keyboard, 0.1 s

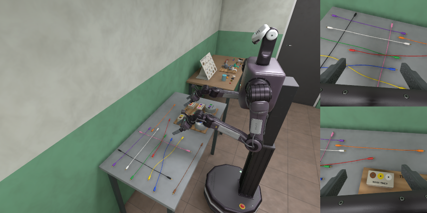R 204 857 1349, -69 68 24, 32 0 95, 110. L 83 856 987, -69 68 24, 33 1 94, 110. Base. Camera 1095, -2 56 83, 100 4 0

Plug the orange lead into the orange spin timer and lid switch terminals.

B 23 -10 -1.2
